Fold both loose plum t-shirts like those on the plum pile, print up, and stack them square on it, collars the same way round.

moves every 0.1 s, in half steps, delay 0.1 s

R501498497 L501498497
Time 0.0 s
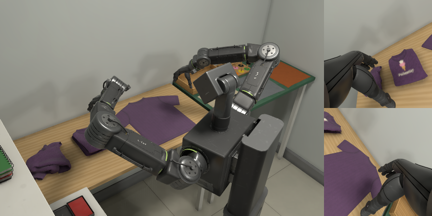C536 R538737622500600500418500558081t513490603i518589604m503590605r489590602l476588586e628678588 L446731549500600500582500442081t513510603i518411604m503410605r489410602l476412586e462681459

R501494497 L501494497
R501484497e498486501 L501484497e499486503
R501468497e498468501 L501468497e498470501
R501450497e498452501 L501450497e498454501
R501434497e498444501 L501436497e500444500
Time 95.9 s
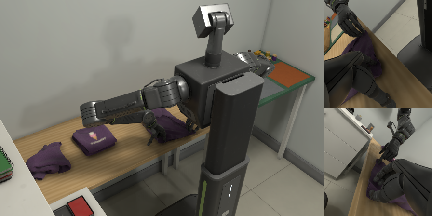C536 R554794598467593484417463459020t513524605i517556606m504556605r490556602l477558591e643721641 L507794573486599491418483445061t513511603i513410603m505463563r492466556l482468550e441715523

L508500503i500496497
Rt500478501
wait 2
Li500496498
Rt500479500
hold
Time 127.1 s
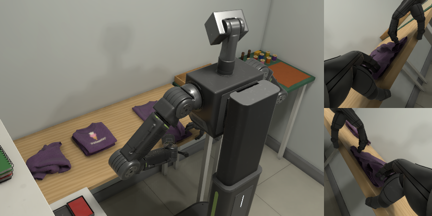C536 R552798592455588515416453528050t512508605i518570605m503570605r489571602l476573592e654740608 L523798571499588547502547412050t513492605i518429605m504429605r490428602l477427592e475740481

R502502499
L500502500
hold
L500500500
Rt500501500r500498500l501498500 Lt500498500i500503500m500502500r500502500l500502500
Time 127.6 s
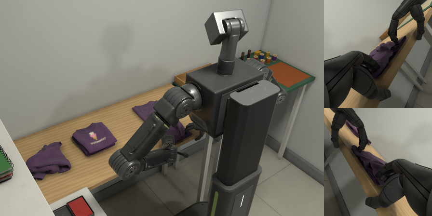C536 R552799592455588516416453528050t512508605i518571605m503571605r489571602l476573592e654741608 L523799571499588547501547412051t513492605i518429605m504429605r490428602l477428592e475740481

R501500497499502498500t500506500i500497500m500498500r500494500l501494500 L502500499498498501500t500495500m500501500r500506500l500505500
R503500496497502499500t500502500r500498500l500499500 L504500498t500498500m500502500r500502500l500503500
R502500495t500503500i500498500m500499500r500495500l500496500 L505500497t500498500m500501500r500505500l500504500
R502498495t501508499i500495500m500497500r500496500l500496500 L505498497t500493499i500506500m500503500r500504500l500503500
R502498495t500503500m500495500r500498500l500497500 L505498497t500497500m500505500r500503500l500502500
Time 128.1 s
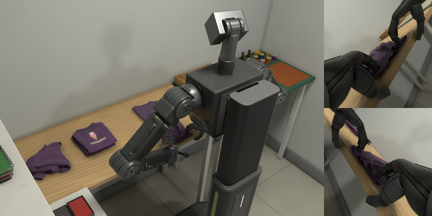C536 R552799592456588515417453529045t513512605i518569605m503570605r489566602l477569592e654741608 L524799571499588547502547412046t513489605i518430605m504430605r490433602l477432592e476741481

R502496495t500504500i500497500m500498500r500498500l500497500 L505498497t500497500i500503500m500501500r500502500l500502500
R502496495t499500500i500498500m500498500l500500499 L505498496t500492499i500506500m500503500r500503500l500503500
R502498495t500502500i500495500m500495500r500497500l500497500 L505498496t500496500i500505500m500504500
R502498495t500502500l500498500 L505496496r500503500
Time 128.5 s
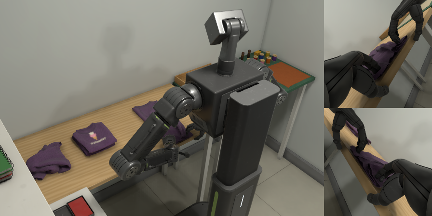C536 R552798591456588515417453529038t513516604i518566605m503567605r489564602l477565592e654741608 L524798570499588547502547412036t513482604i518433605m504434605r490437603l477436592e476741481

R502496495t500504500i500495500m500495500r500496500l500496500 L505496497t500499501i500505500m500505500r500503500l500503500
R502496495i500495500m500495500 L505498497i500505500m500505500
R502498495t500504499i500497499m500498499r500496500l500496500 L505498497t500497500i500505500m500505500r500504500l500504500
R502498495t500501500i500498500m500498500r500498500l500498500 L505498497i500505500m500505500
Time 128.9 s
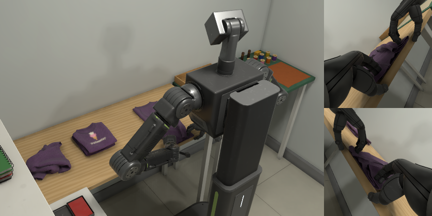C536 R553798590456588515417453529029t513519604i518561605m503561606r489560602l477561592e654741607 L525798570499588547502547412029t513480605i518437605m504439605r490440603l476439592e476741480

R501498493t500503500i500495500m500495500r500496500l500496500 L505498497t500496500i500505500m500505500r500504500l500504500
R501496493i500496500 L505498496i500506500
Rt500503500i500495500m500495500 L505498496t500499500i500502500m500501500r500504500l500504500
R502498495t500503499m500498499r500496500l500496500 Lt500493498i500505499m500503499r500505500l501505500
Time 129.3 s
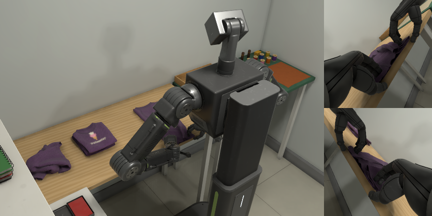C536 R553797589456588515417453529023t513522604i518557605m503558606r489556602l477557592e654741607 L526797570499588547502547412022t513477605i518441606m504443606r490444603l476443592e476741480

Rt500501500m500497499r500499500l500499500 Lt499499500m500502500r500500499l501500500
Rt500503499i500498499r500496500l500496500 Lt500495499i500505499m500502499r500503500l500503500
Rt501509498i499495498m500496499l500497500 Lt501491497i500507498m500503499
Rt501516495i499491497m500495498r500497500 Lt502484494i500510497m500505498l500503500
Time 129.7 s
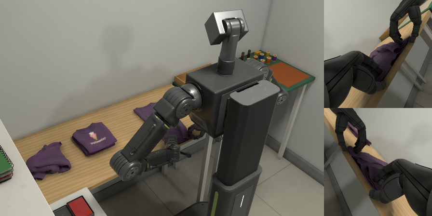C536 R553797589456588515417453529018t513525604i518555605m503555605r489553602l477554592e654741607 L526797569499588547502547412016t513473604i518443605m504445605r490447602l477446592e476741480

Rl500498500 Lt501489496i500508498m500504499
R500500500m500496499r500498500 Lt500496499m500502500
Rt500502499i500497499m500498500l500498500 Lt499503502i499501501m500499501r500501500l500501500
Rt500498501i500499500r500498500
Rt500496502i500499501m500500501 L500502500t499504502r500502500l500502500
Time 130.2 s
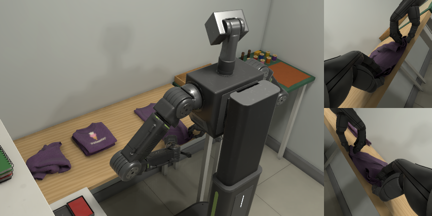C536 R553797589456588515417453529004t513534601i517551604m503552604r489549602l477551592e654741607 L526797569499588547502547412006t514466602i517447605m504448605r490450603l477448592e476741480

R504502498t500496502i500500501l500499500 L503502496i500502500m500501500r500503500l500502500
R507500496502498499500t500496502r500499500l500499500 L504504494t499503501l500502500
R508502494m500499500r500498500l500498500 L505504491i500501500
R508502494 L505502491
R505500496500500500500t500499500i501500500m500499500r500501500l500501500 L504502494t500502500m500500501r500498500l500499500
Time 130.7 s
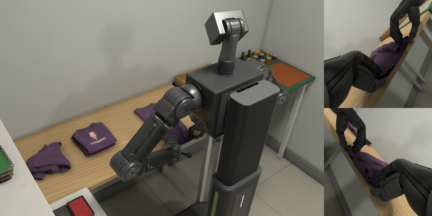C536 R554797588456588515416453528010t513529604i517551605m503553605r489548602l477549592e655741607 L527797569499588547502547412010t513469604i517446606m504448605r490452603l477451592e477741480

Ri500501500m501500500r500503500l500503500 L504500498500502500500m500499500r500497500l500497500
R499498498t500506498i500497499m500498499r500501500l500501500 Lt500495499i500506499m500501500r500500499l500501500
R497498499t501513496i500494498m500496498r500499500l500499500 L502500504t501488496i500509497m500503498l500501500
Rt501516494i500492497m500495498 L502500504500500500500t501484494i500511496m500505498r500502500
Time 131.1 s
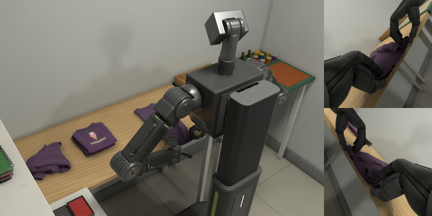C536 R554797588456588515416453528012t513528604i518552605m504553605r489549602l477551592e655740607 L527797568499588547502547412012t513471604i517446606m504447605r490451603l477449592e477741479

R497498499t501512496 L502498504
R497498499i499494498 Lt501492497
R497498499 L499498503
R496496500i499493498m500497499 L500498504
